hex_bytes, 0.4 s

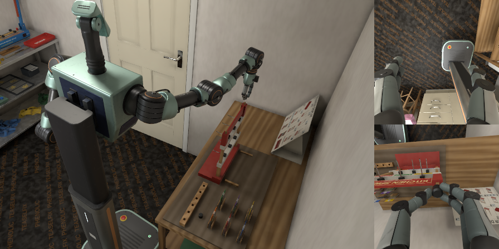R 357 890 1259, 0 100 0, 47 0 88, 12, tips 0 -16 145, 12 14 146, -12 13 147. L -421 1144 1249, -4 100 2, 81 4 -59, 126, tips 0 75 145, 12 -74 147, -12 -74 147. Base. Camera 1329, 3 66 75, 100 -5 0

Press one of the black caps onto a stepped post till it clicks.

7FB7F5825800800800FF8800800800800800800800800800800800800800800800000800800800800800800800800800800800800
